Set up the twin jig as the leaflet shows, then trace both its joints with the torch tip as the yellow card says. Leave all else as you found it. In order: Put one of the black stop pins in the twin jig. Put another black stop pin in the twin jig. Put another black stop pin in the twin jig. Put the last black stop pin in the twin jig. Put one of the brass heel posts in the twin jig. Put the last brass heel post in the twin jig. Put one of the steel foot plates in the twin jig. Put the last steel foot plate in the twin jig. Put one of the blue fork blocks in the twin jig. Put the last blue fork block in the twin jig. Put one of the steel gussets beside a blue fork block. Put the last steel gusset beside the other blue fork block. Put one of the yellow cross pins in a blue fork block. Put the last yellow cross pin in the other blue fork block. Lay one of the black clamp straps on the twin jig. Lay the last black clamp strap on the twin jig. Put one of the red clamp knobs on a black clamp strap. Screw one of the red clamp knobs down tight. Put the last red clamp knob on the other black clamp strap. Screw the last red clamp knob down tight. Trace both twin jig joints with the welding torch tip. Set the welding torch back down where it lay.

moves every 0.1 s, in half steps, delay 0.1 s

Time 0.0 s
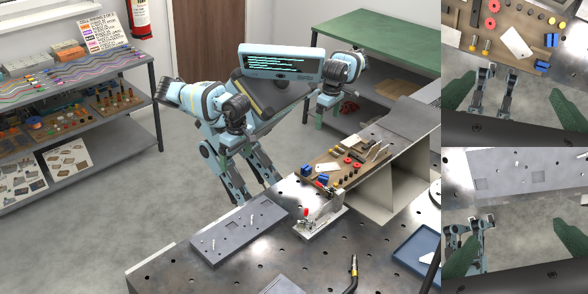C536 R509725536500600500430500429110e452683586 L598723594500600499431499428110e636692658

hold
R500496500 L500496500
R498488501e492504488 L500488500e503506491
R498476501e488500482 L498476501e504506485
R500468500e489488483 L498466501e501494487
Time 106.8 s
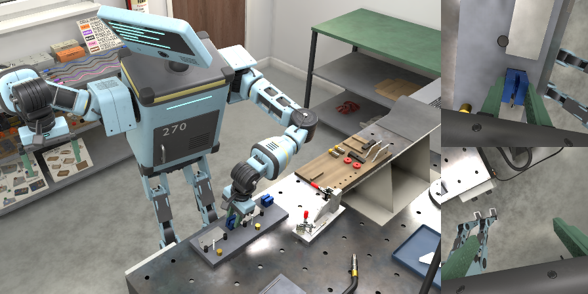C536 R387676473500600500412500453110e342643533 L507769510482598503437486577030e568707565

L500504500494500477500
L500506500495500474500
L498506501496500479500
L498506501497500488500
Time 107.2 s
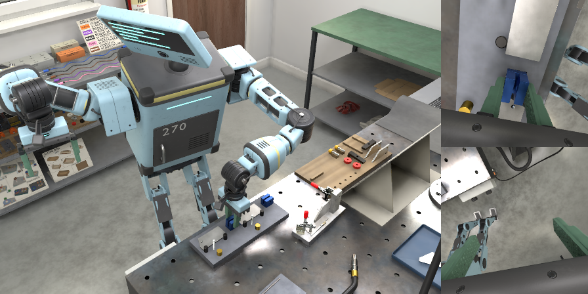C536 R387676474500600500412500453110e342643533 L506770511497600500436498577030e565705562

L498506501499500496500
hold
hold
hold
L498502501500500500510
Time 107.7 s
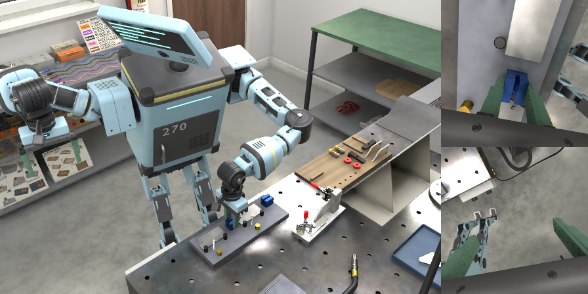C536 R387676474500600500412500453110e342643533 L506771511500600499436501577030e563704560

hold
L500502500
hold
L500488500
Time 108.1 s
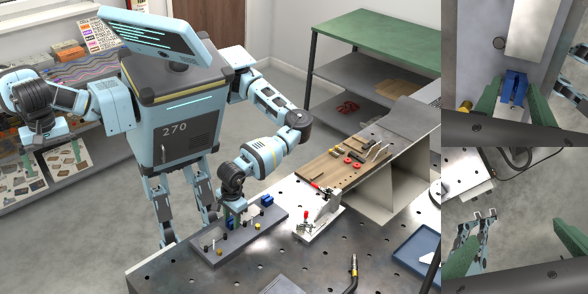C536 R387676473500600500412500453110e342643533 L506771511501600499436501577040e563704560

L500468500
L513454508
L534448523e537464523
L559454538
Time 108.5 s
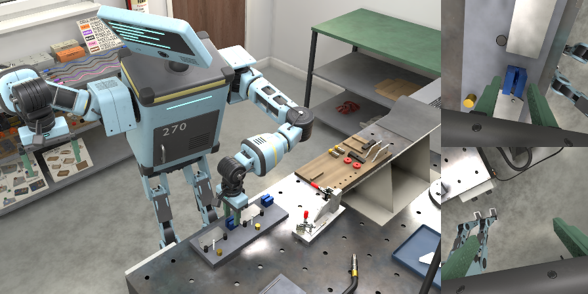C536 R387676473500600500412500453110e342643533 L507765511500600499436501577040e565701561

L578468549
L587480558501500502479
L589482558
L589482558e561482584
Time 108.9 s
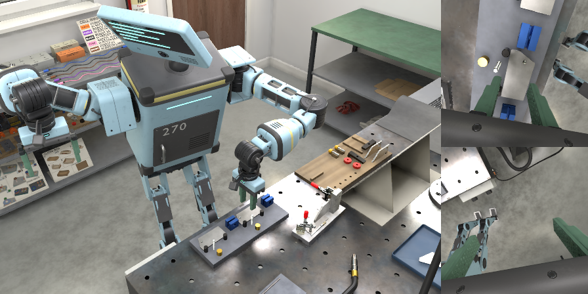C536 R387676473500600500412500453110e342643533 L522758522500600499436501577039e579696574

L589482558e555480589
L589484558e548484593
L589486558
L591492560
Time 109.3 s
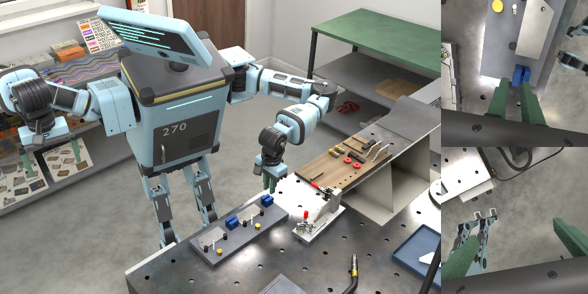C536 R387676473500600500412500453110e342643533 L542754535500600499436501577019e591693594

L589494558
L592496559
L591496557
L589496558e505490593
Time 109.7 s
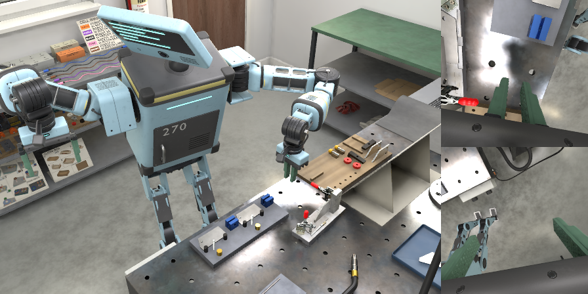C536 R387676473500600500412500453110e342643533 L561752548500600499436501577019e597692617

L589496558e499488588
L591496557
L591498560
L591496560
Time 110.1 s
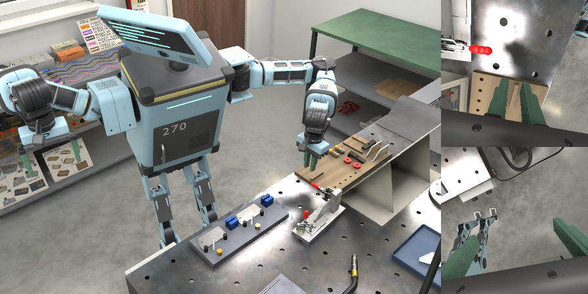C536 R387676474500600500412500453110e342642533 L581751562500600499436501577019e596690637

L589494558
L589496558
L592498559
L591498557
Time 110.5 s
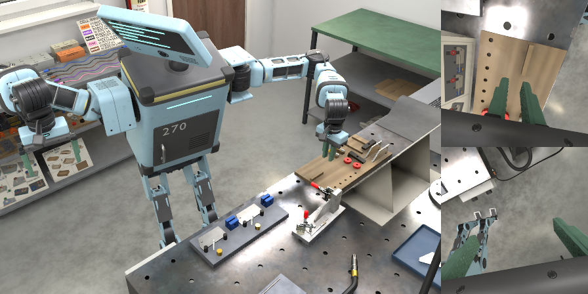C536 R387676474500600500412500453110e342642533 L601750575500600499436501577019e593690652

L589498558
L591502560
L591504557
L591508557
